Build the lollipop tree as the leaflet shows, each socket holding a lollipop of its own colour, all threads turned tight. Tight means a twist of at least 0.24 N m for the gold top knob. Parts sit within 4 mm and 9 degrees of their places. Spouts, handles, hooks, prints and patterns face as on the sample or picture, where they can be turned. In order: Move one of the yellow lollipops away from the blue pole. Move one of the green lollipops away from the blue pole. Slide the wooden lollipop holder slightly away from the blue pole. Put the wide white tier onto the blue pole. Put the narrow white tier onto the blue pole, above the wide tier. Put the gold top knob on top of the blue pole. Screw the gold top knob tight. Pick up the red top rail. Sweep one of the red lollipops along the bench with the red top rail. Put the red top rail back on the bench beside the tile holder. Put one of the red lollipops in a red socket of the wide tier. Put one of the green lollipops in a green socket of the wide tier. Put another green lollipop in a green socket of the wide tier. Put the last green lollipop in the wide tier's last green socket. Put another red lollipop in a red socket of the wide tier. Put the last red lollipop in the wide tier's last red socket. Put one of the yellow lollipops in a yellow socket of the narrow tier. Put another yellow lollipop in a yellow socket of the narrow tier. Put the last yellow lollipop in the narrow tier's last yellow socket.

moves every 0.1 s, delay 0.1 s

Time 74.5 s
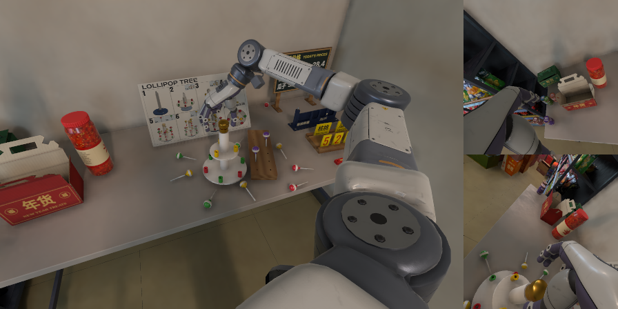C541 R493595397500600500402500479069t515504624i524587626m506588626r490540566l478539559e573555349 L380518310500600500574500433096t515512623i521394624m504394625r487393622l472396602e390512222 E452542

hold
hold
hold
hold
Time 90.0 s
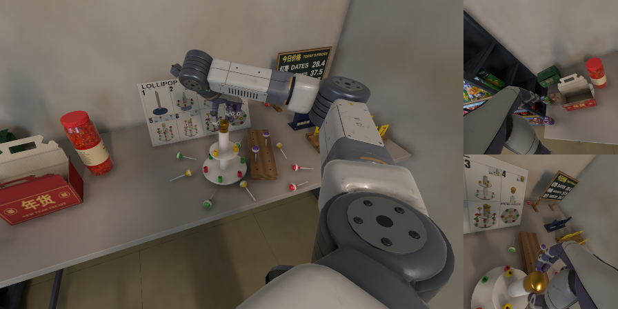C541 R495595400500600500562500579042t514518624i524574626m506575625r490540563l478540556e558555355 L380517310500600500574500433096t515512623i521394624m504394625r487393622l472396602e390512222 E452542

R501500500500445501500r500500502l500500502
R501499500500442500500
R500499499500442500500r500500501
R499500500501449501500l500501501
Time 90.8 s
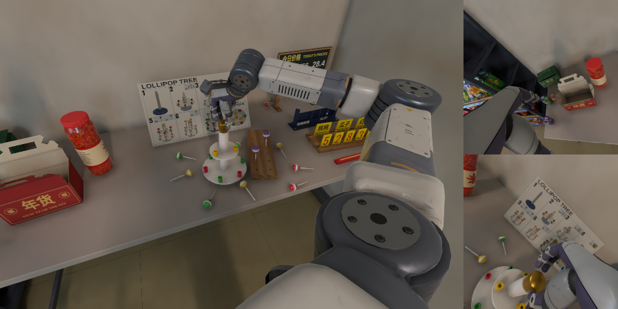C541 R495595400500600500450500587041t514519624i524575625m506575625r490540566l479539560e583552343 L380517310500600500574500433096t515512623i521394624m504394625r487393622l472396602e390512222 E452542

hold
Rt501505500i500495500m500495500
hold
Ri500495500m500495500
Rt500499500i500495500m500495500
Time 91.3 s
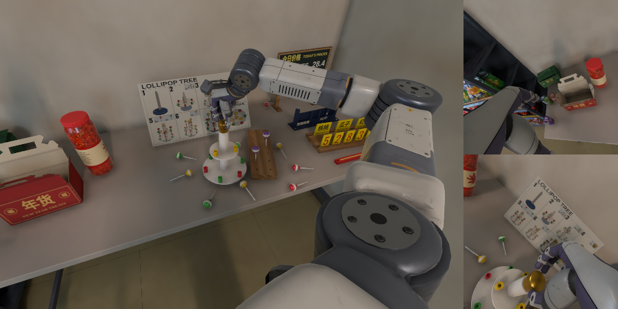C541 R495595400500600500450500587034t515522624i524571625m506571625r490540566l479539560e583552343 L380517310500600500574500433096t515512623i521394624m504394625r487393622l472396602e390512222 E452542

Ri500495500m500495500
Ri500495500m500495500
Ri500499500m500494500
Rt501513498i499495499m500495498l500500499
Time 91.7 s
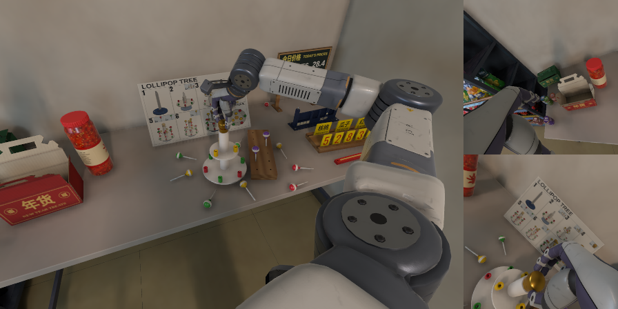C541 R495595400500600500450500587030t515520624i524566626m506566626r490540566l479539560e583552343 L380517310500600500574500433096t515512623i521394624m504394625r487393622l472396602e390512222 E452542

Rt503529492i498487496m499489494r500500498l500500497
Rt505542483i497480492m499482490r500500497
R500500500500503500500t505541482i497479491m499481490l501500497
R500500500500514500500t505542482i497477491m499479490r500500497
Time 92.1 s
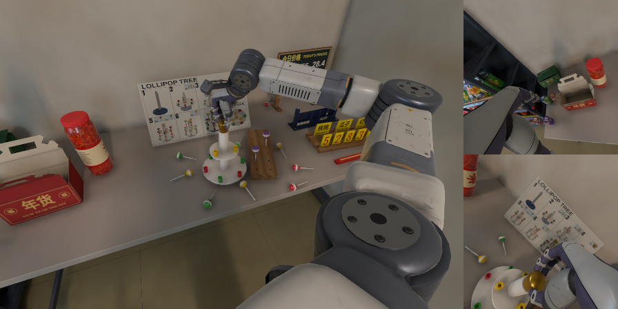C541 R495595400500600500450500587025t514524624i523564625m506564625r490540563l479539557e583552343 L380517310500600500574500433096t515512623i521394624m504394625r487393622l472396602e390512222 E452542

R500500500500524500500r500500497l501501498
R501500500500529500500t508541482i497478492r500500497l500501498
R501500500500526500500t511542482i496480492m498477489r500500497l500500498
R502500501500516500500l500500498
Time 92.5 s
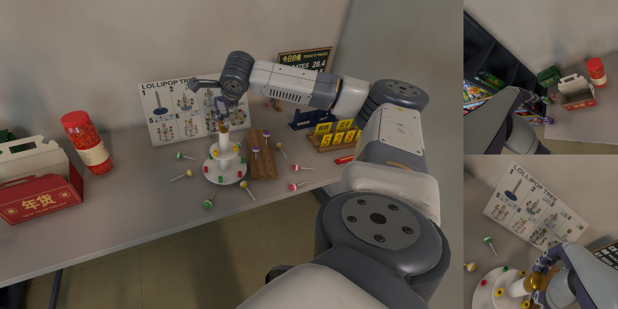C541 R495595399499600500481500598024t508525624i526562625m508565625r491540560l479540554e579553346 L380517310500600500574500433096t515512623i521394624m504394625r487393622l472396602e391512222 E452542

Rt516542481m495476488r499501498l500501498
hold
Rt518542481r500501499l500501499
R501500500500503499500
R501500500500514499500t519542480m493475487r500501499l500501499e491499506
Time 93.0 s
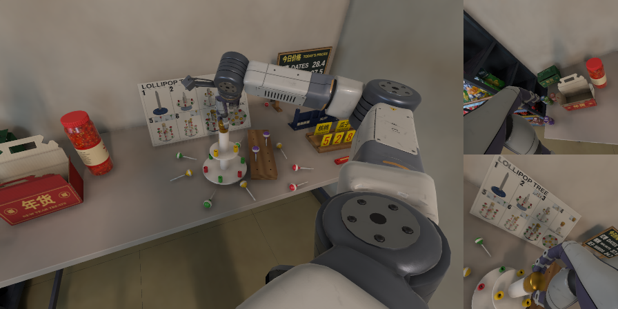C541 R495595400499600500490499599024t507525624i525562625m512565625r490541557l479541552e577554347 L380517310500600500574500433096t515512623i521394624m504394625r487393622l472396602e391512222 E452542

R501500500499524500500
R502500500499529500500t521543480i495481492r499501499
R502500500500527500500
R501500499500517500500t523543480m497476488r500502499
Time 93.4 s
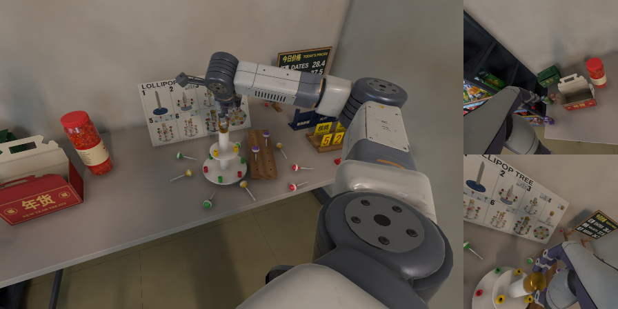C541 R495595400499600500516500599023t507525623i525562625m508565625r490542556l478542551e571554350 L380517310500600500574500433096t515512623i521394624m504394625r487393622l472396602e390512222 E452542

hold
Ri496479491m500481490
Rt522542479i496476490m505491496
R495500501500504500500i496474489m504496499
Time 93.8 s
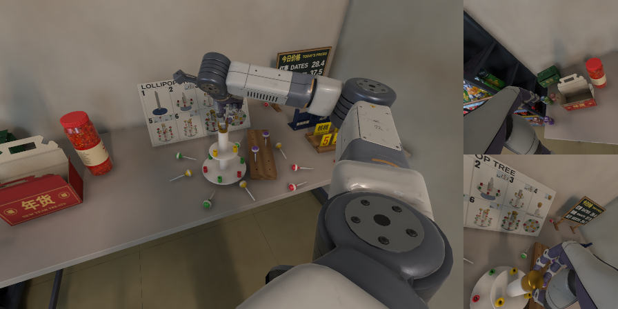C541 R496595400500600500530500595018t510526624i524565625m501554622r490543556l478542551e568555352 L380517310500600500574500433096t515512623i521394624m504394625r487393622l472396602e390512222 E452542

R494500502500514500500t518541479i494473488m503495498
R492500502500524501500i490472487m501493496
R492500503500528501500e471501510
R491500503500525501500t508538482i498478491m500489493e472500509
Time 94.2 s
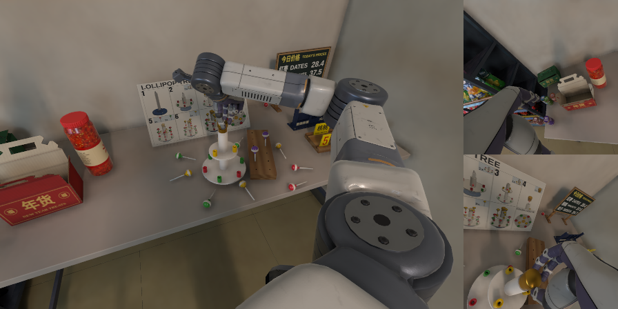C541 R496595399501600500548499588017t512528623i523565625m505556623r490543556l478542551e563556354 L380517310500600500574500433096t515512623i521394624m504394625r487393622l472396602e389512223 E452542

R491500504500515501500
hold
hold
hold
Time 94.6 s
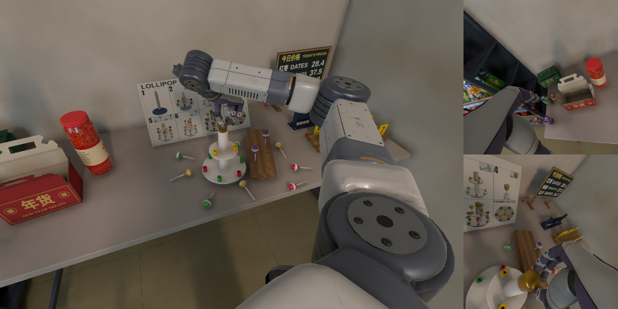C541 R497594399501600500568499574013t507530622i524563625m506554621r490543556l478542551e557555356 L380516310500600500574500433096t515512623i521394624m504394625r487393622l472396602e390512223 E452542

Rt508524492i497487496m499494497
Rt502505499i499497499m500499499
Rt501498500i500501500m500502500
Rt501496500i501503500m501504500
Rt502493500i501506500m501509501r500499501l500500501
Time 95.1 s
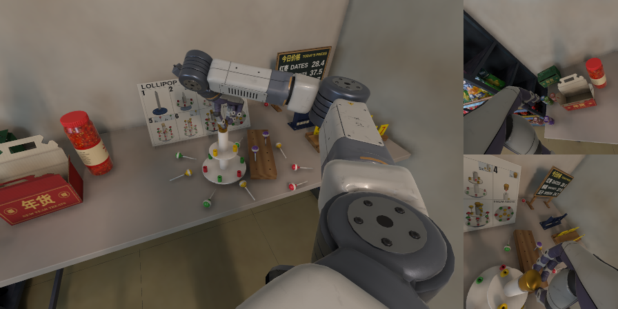C541 R497594399501600500568499573017t505529622i524565625m506556621r490543556l478542551e557555356 L380516310500600500574500433096t515512623i521394624m504394625r487393622l472396602e390512223 E452542

Rt507489502i500512500m501517503r500498504l500498503
Rt510490502i499509500m501517502l501498506
Rt509494502i499503500m500514502r500498506l500499503
R500499500500493500500t504500501m500503501r500500504l501498503
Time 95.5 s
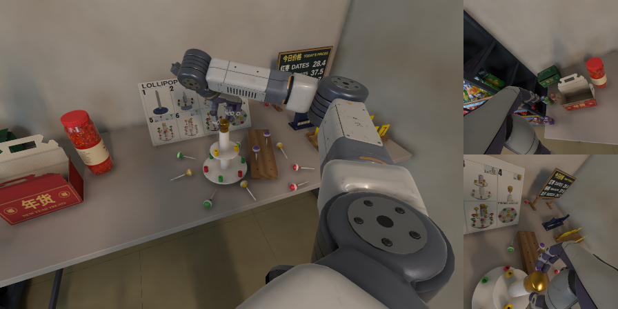C541 R495594399500600500567500574043t513517624i524576625m507575624r490541560l478540555e557555355 L380517310500600500574500433096t515512623i521394624m504394625r487393622l472396602e391512222 E452542

R500499500500473500500t500502500m499497500r500500504l501498503
R500500500500454500500t499503500m500496500r500500502
R501500500500445501500r500500502
R501500500500443501500r500500502l500501501
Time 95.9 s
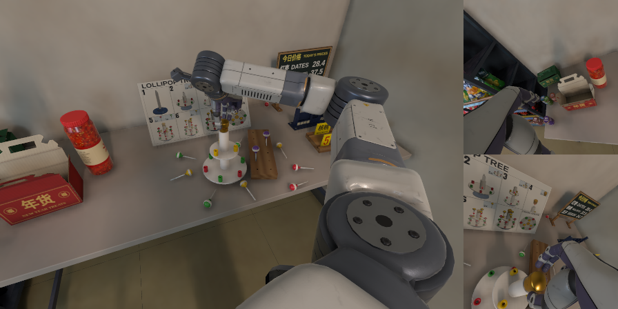C541 R495594400501600500529500596041t515519624i524574625m506575625r490541564l479538558e565555353 L380517310500600500574500433096t515512623i521394624m504394625r487393622l472396602e391512222 E452542

R500500499500442500500
R499500499500449500500
R499499500501469501500
hold
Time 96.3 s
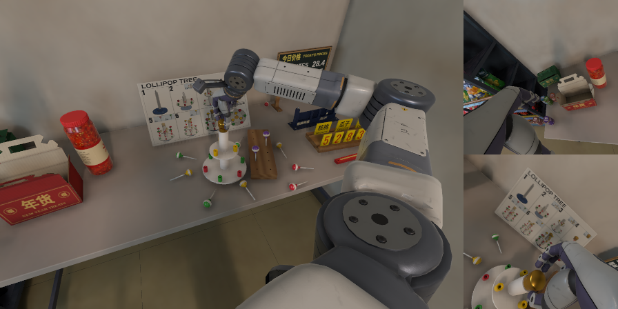C541 R495594400501600500457501590040t515519624i524574625m507574625r490541566l479539559e580553345 L380517310500600500574500433096t515512623i521394624m504394625r487393622l472396602e390512222 E452542

hold
hold
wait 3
R500500499
hold
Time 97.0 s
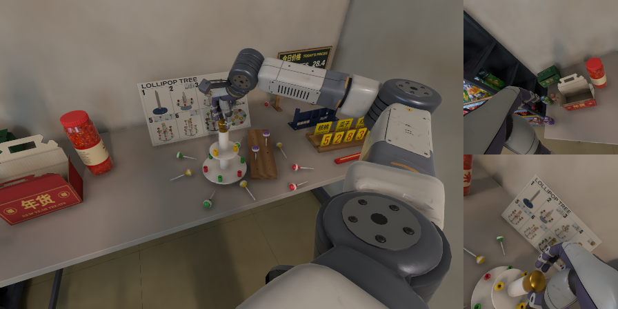C541 R495594400500600501453500588040t515519624i524574625m507574625r490541566l479539559e582552344 L380517310500600500574500433096t515512623i521394624m504394625r487393622l472396602e390512222 E452542

hold
Rt500502500i500499500m500498500
Rt500505500i500496500m500496500
Rm500496500
Rt500504500i500496500m500496500
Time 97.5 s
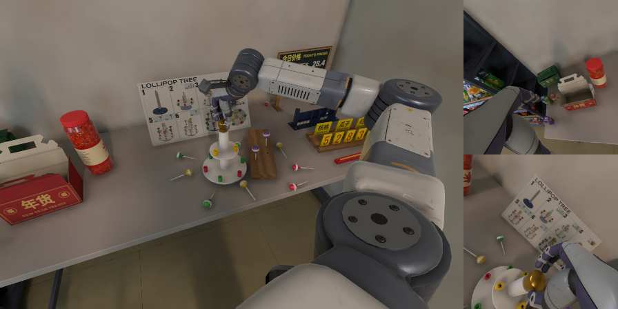C541 R495594399500600501453500588036t515521624i524573625m507572625r490541566l479539559e583552343 L380517310500600500574500433096t515512623i521394624m504394625r487393622l472396602e390512222 E452542

Rt500499500i500496500m500496500
Ri500496500m500496500
Ri500496500m500495500
Ri500496500m500501500
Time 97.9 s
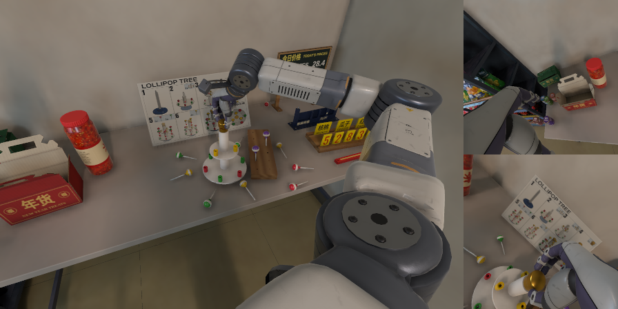C541 R495594399500600501453499588031t515522624i524568625m507568625r490541566l479539559e583552343 L380517310500600500574500433096t515512623i521394624m504394625r487393622l472396602e390512222 E452542

Rt501512498i499496499m499496498r500500499
Rt503528492i498489497m499488495r500500497l500500498
Rt504536486i498484494m499483493
R500500501500508500500t503529490i498486495m500486495r500500497l501500497
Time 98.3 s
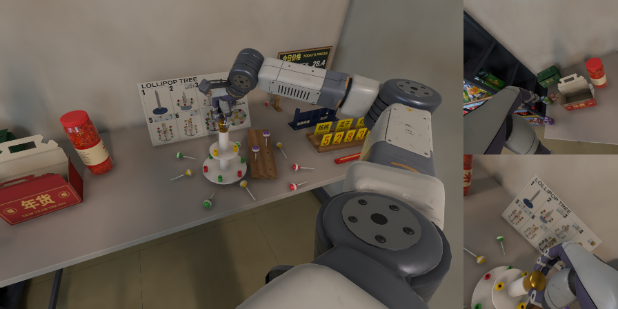C541 R495594399500600501453500588027t515525624i523566625m506566625r490541565l479539559e582552343 L380517310500600500574500433096t515512623i521394624m504394625r487393622l472396602e390512222 E452542

R500500501500520500500t503529490i498484495m499485494r500500497
R500500501500527500500t504532488i498484495m499483494l501501498e487499510
R501500501500528500500t507536485i497482494m499481492r500500497l500500498
R502500501500521500500t511540482i496481493m499479490l500500498
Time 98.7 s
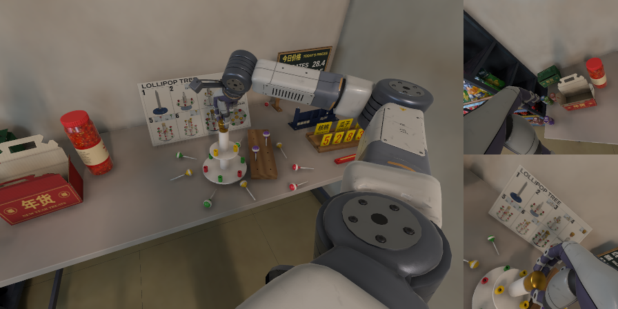C541 R495594399500600500474500597025t510526624i524564625m506566625r490541561l479540555e580553346 L380517310500600500574500433096t515512623i521394624m504394625r487393622l472396602e391512222 E452542

R502500501500511500500t514541482m499478490r500500497l500500498
Rl500501498
Rt518541482r499501498l500501498
Rt517537485i497484494m498480491
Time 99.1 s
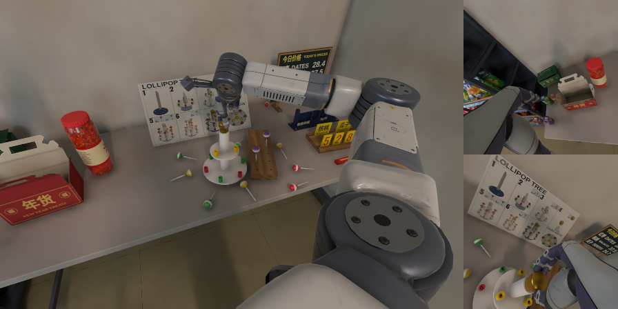C541 R495595399499600501493499600023t506526623i524563625m508566625r491541558l479540553e577553347 L380518310500600500574500433096t515512623i521394624m504394625r487393622l472396602e391512222 E452542

Rt508518496i498493498m498490497r500501500l501500500
Rt499500500i499500500m499500500r501499501l500499501
Rt499498500i499503500m500502500
Rt500496500i500504500m501504500
Rt504492500i500509500m500509500r500500502l500500502
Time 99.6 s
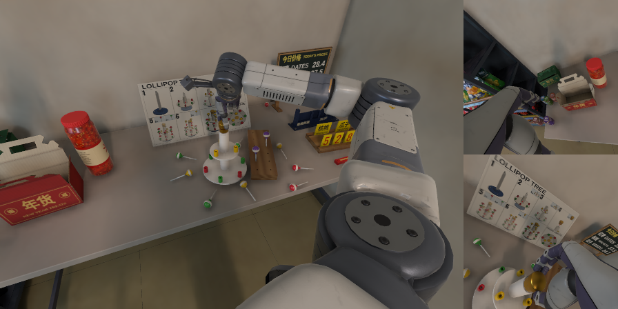C541 R495595399500600501493499600028t505524624i524565625m507568625r491540558l478540553e576553347 L380518310500600500574500433096t515512623i521394624m504394625r487393622l472396602e390512222 E452542

Rt507494500i500510500m499506500r499500504l500500503
Rt507498500i499506500r499499504
R499500500500499500500t505501501i500501501r500500502
R499500500499484500500r500500502l500500502
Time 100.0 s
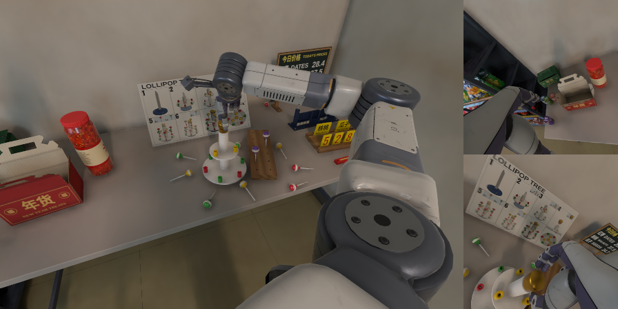C541 R495595399500600500493499600042t512518624i524575625m507575625r490540562l478540555e576553347 L380517310500600500574500433096t515512623i521394624m504394625r487393622l472396602e390512222 E452542

R500500500499462500500i500499500r500500502
R501500499500451500500t501501500r500500502
R501500499501450500500r500500502l501500502
R500499500501453501500r500500502
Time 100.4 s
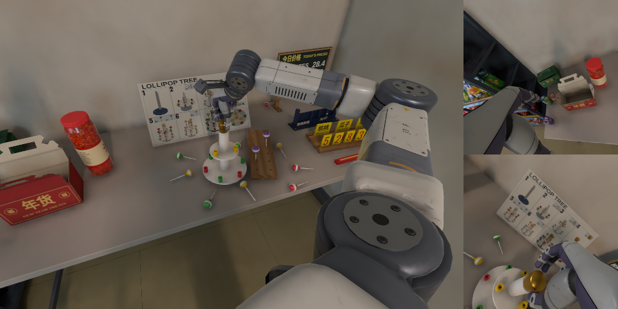C541 R495595399501600499452501588041t514519625i524574626m507575625r490540564l478540557e582552344 L380517310500600500574500433096t515512623i521394624m504394625r487393622l472396602e390512222 E452542

R499500501500454501500
R499500501500455501500l500499501
R499500500500467501500
R499499500500485501500
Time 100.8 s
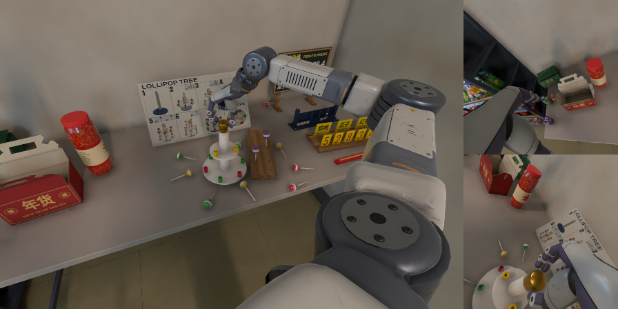C541 R495595399500600500408500540040t515519624i524574625m507575625r490540566l479539559e583552343 L380517310500600500574500433096t515512623i521394624m504394625r487393622l472396602e390512222 E452542

R500499499
hold
Rt500503500i500498500m500497500
Rt500505500i500495500m500495500
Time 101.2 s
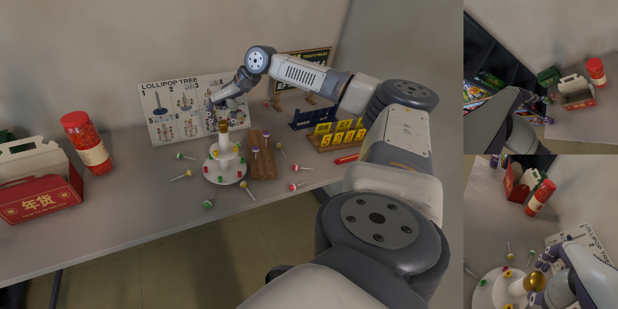C541 R495595399499600500404499527040t515519624i524574625m507575625r490540566l479539559e582553344 L380517310500600500574500433096t515512623i521394624m504394625r487393622l472396602e390512222 E452542

Rt500505500i500495500m500495500
Rt501500500i500495500m500495500
Rt500499500i500495500m500495500
Ri500495500m500495500
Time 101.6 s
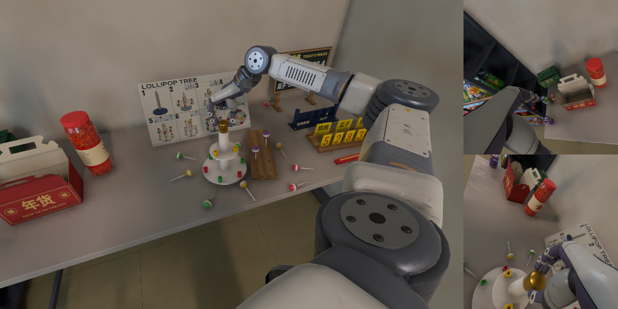C541 R495595399499600500404500528031t515522625i524569625m507569625r490540566l479539559e582553344 L380517310500600500574500433096t515512623i521394624m504394625r487393622l472396602e390512222 E452542

Ri500494500m500499500
Rt501513497i499495498m499495497r500501499
Rt503530491i498488496m499488495r500500498l501501498
Rt504538485i497483493m499483492r500500497
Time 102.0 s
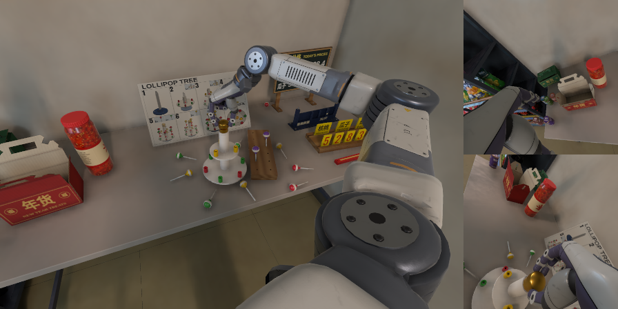C541 R495595399500600500404500528027t515523624i524565625m506566625r490540565l479539559e582553344 L380517310500600500574500433096t515512623i521394624m504394625r487393622l472396602e390512222 E452542

Rr500500497l501500497
R500500500500508500500t504537485i497481493m499481492r500500497l500500497
R500500501500520500500t504538485i497480493r500500497
R500500501500527500500t505541482i497479492m500479491r500500497l500500498
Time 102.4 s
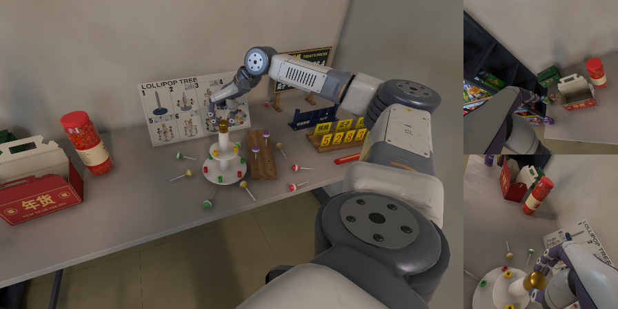C541 R495595399499600500406500535025t513525624i524564625m505566625r490540562l479539556e582552344 L380517310500600500574500433096t515512623i521394624m504394625r487393622l472396602e390512222 E452542

R501500502501529500500t508541482r500500497l501501498
R501500503501522500500t511541482m499478490l501501498
R501500503500510500500t514541482r500501498l500501498
R502500503
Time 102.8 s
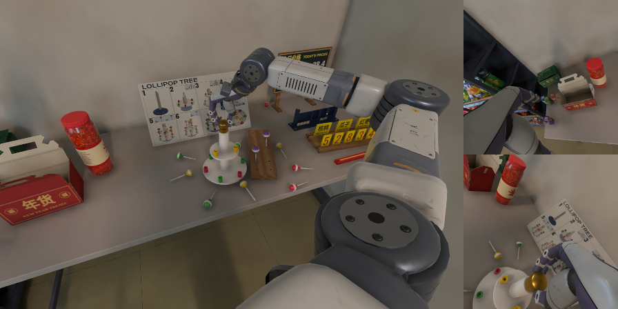C541 R494595399499600500422499563023t506525623i525561625m508566625r491540558l479540553e585552342 L380517310500600500574500433096t515512623i521394624m504394625r487393622l472396602e390512223 E452542

Rt518542481i496483493l500501499
Rt519542481m497477489r499501499l500501499
R503500504500507499500
R504500504500515499500
R505500505500520500500t521542480r500501499
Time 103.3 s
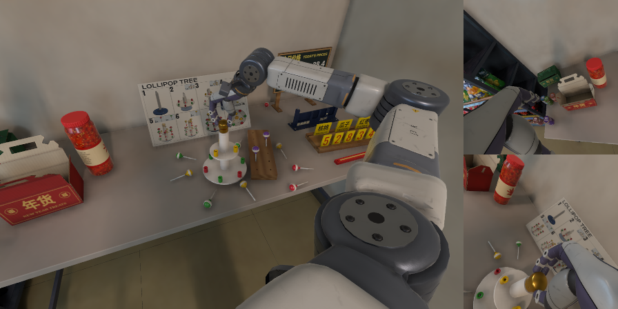C541 R494595399499600500424500565023t506526623i524562625m506566625r490541557l478542551e585552342 L380517310500600500574500433096t515512623i521394624m504394625r487393622l472396602e390512223 E452542

R505500504500521500500i496481492m500479490
R505500504500516499500
Rt521541481i495477491r500501499
R501500500500503499500i495476490m501484492
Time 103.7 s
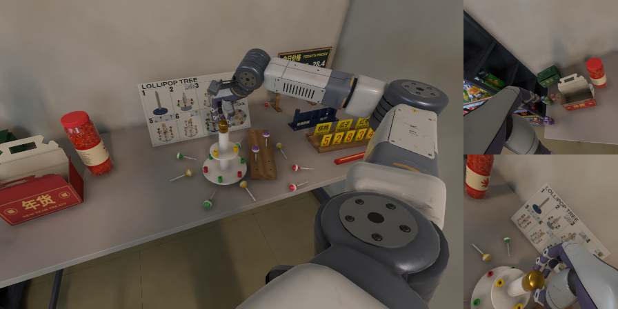C541 R495595400499600500442499581021t509527623i526565625m504562624r490542556l478542551e584552342 L380517310500600500574500433096t515512623i521394624m504394625r487393622l472396602e390512222 E452542

Ri494474489m501487494
Ri493473488m501491496
R497500498
R495500498500504500500t512538481i505476491m501498500
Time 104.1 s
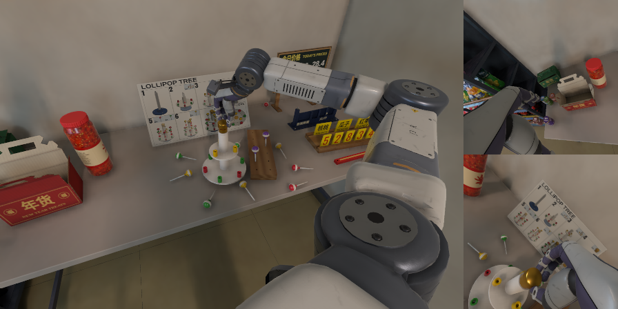C541 R497595400500600501444500583015t515529623i515565625m504553621r490543556l478542551e584552342 L380517310500600500574500433096t515512623i521394624m504394625r487393622l472396602e390512222 E452542

R493499497500510501500t509534483i505478492m501496498
R491499497499513501500
R490500496499513500500t505533484i501476490
R491499497500509500500t502535483i501479492
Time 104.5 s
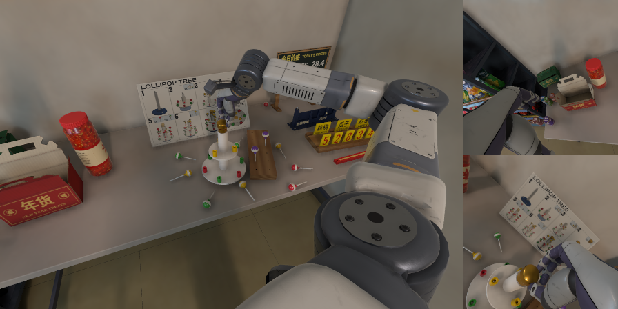C541 R498595401500600501455500589010t518531623i520565625m505548618r490543556l478542551e583552342 L380517310500600500574500433096t515512623i521394624m504394625r487393622l472396602e389512222 E452542

Rt503539481i499474491m500495499
R490500496499500501500t506536482i497473490
Rt508530484i496475491m499492497
Ri495477491m498489495
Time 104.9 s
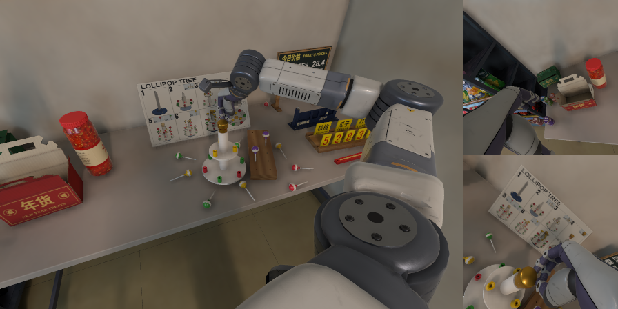C541 R498595401500600501464499593000t513543620i525559625m507550620r490543556l478542551e582552342 L380517310500600500574500433096t515512623i521394624m504394625r487393622l472396602e389512221 E452542

Rt507529484i495480492m497488495
R494500494t507522489i498483493m499493497r500500501l500500501
R498500500t505500499i504498498m501506501r500497503l501499504
R498500501t502479504i504514501m501520504r500498506l501498507
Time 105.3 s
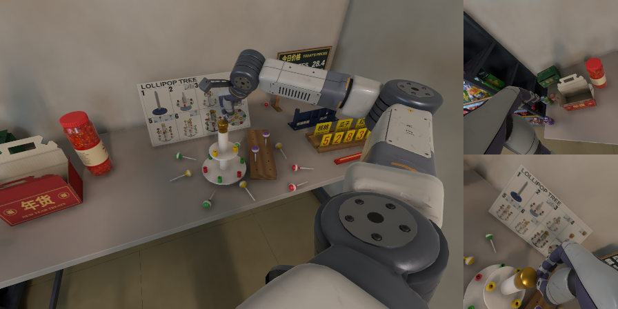C541 R498595402500600501464499593000t513545620i518555624m505551622r490543556l478542551e582552343 L380517310500600500574500433096t515512623i521394624m504394625r487393622l472396602e390512222 E452542

Rt501473505i502517501m501522504r500499508l500499504
R496500497500493500500t501473504i502519501m501516502r500500506
R496500497500486500500t503481501i502509500r500500504l500500502
R497501497500482500500t501494500i501503500
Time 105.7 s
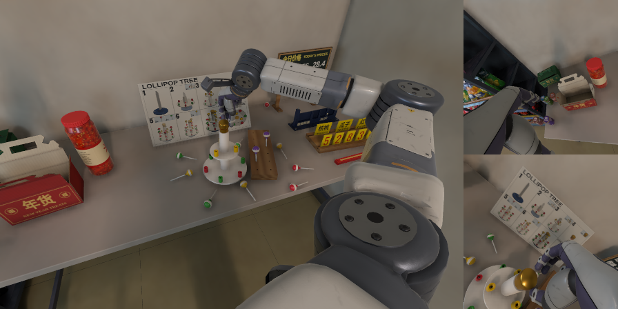C541 R498595402500600500460500592036t514521624i523572625m506573625r490540564l478540557e584552343 L380517310500600500574500433096t515512623i521394624m504394625r487393622l472396602e390512222 E452542

R495501496500480500500t500502500
R494501496500481500500l500499501
R494501495500481500500
R495501496500486500500t500502500
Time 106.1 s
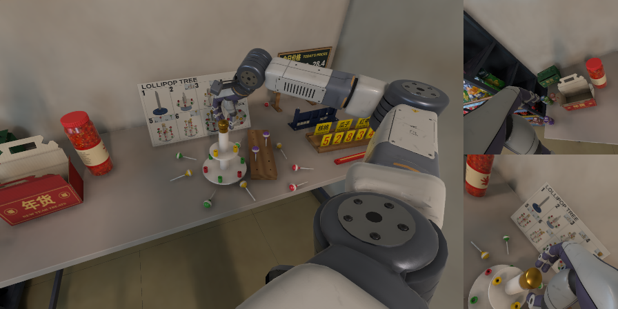C541 R496595401500600500437500578043t515517624i524575625m506574625r490540566l478540559e584552342 L380517310500600500574500433096t515512623i521394624m504394625r487393622l472396602e390512222 E452542

R497501497
hold
hold
hold
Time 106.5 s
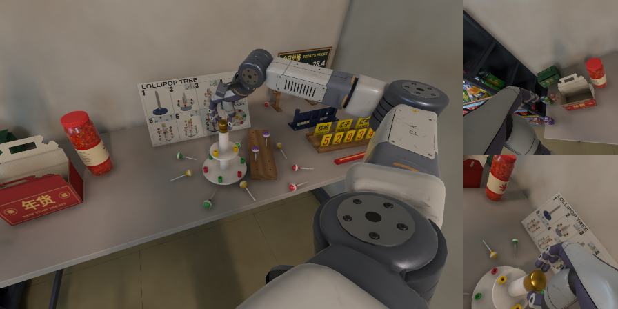C541 R495596399500600500428500569041t515519624i524575625m506574625r490540566l478539559e585552342 L380517310500600500574500433096t515512623i521394624m504394625r487393622l472396602e390512222 E452542

Rt500504500i500496500m500495500
R500500500
Rt500504500i500496500m500495500
Rt500504500i500496500m500495500
Rt500499500i500496500m500495500
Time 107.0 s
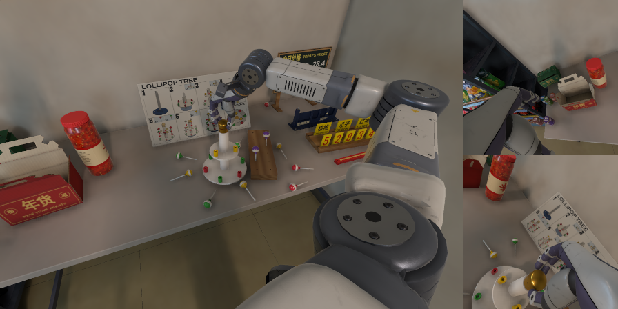C541 R495596399500600500428500570032t515522624i524571625m506569625r490540566l478539559e585552342 L380517310500600500574500433096t515512623i521394624m504394625r487393622l472396602e390512222 E452542

Ri500496500m500498500
Ri500496500m500501500
Ri500496500
Rt500512498i499496499m500494498r500500499
Rt502526493i498489497m499487495r500500497l501501498
R500500500500503500500t502526492i498489496m499487495
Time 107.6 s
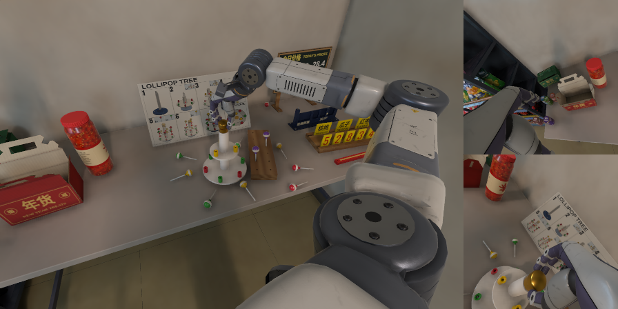C541 R495596399500600500428500570029t515522624i524566625m506567625r490540566l478539559e585552342 L380517310500600500574500433096t515512623i521394624m504394625r487393622l472396602e390512222 E452542

R500500500500513500500t503528491i498486496m499486495r500500497l501501497
R500500500500519500500t503530490i498485495m500485494r500500497
R500500501500513500500t505534487i498484494m500483492r500500497l500500498
R501500501500505500500t508537484i497482493m499481491r500500497l500500498
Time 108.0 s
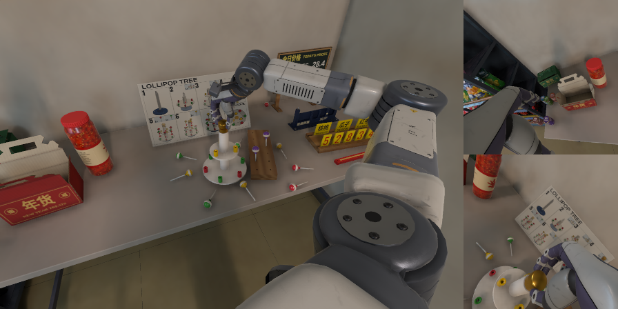C541 R495596399500600500439500580026t512525624i524565625m506566625r490540562l479540556e584552342 L380517310500600500574500433096t515512623i521394624m504394625r487393622l472396602e390512222 E452542

Rt510540482m499479490r500500497l500500498
Rl500501498
R501500501500502500500i497482493r500501498l500501498
R500500501500508500500t510539483l500501498
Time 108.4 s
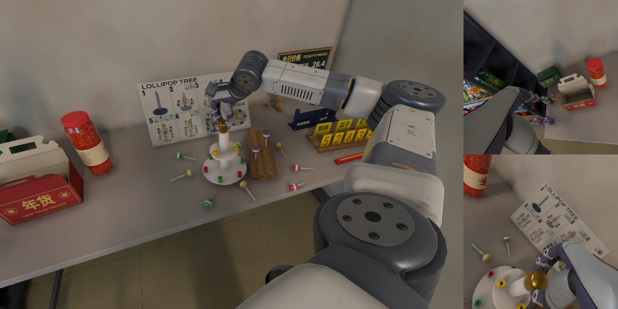C541 R495596399500600500443499582025t512525624i525565625m507566625r490540559l479541553e584552343 L380517310500600500574500433096t515512623i521394624m504394625r487393622l472396602e390512222 E452542

R500500500500514500500
R500500500500517500500t511539482i495482493r499501499l500501499
R500500501500516500500
Rt516539482r499501499
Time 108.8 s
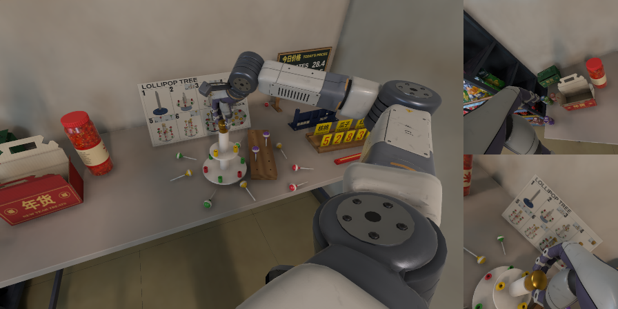C541 R495596399499600500456499590024t509526623i526564624m509567625r490541557l478542552e582553344 L380517310500600500574500433096t515512623i521394624m504394625r487393622l472396602e390512222 E452542

R502499501500504500500
Rt520540482m496478490r500501499
hold
R502499501500503499500
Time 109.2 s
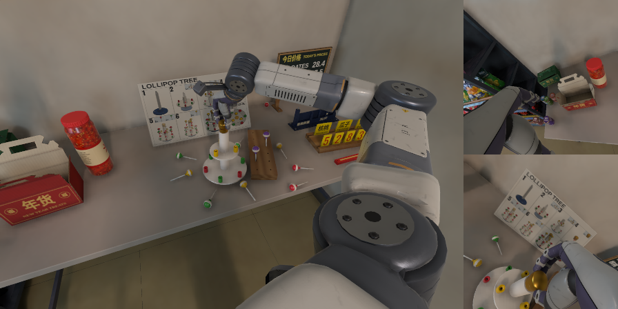C541 R495596399499600500463499593024t507526623i525563624m507567625r490542556l478542551e582553344 L380517310500600500574500433096t515512623i521394624m504394625r487393622l472396602e390512222 E452542

R502500501500508499500t521540481m501479490
R502500501500512500500
hold
Rt521540481i496480492
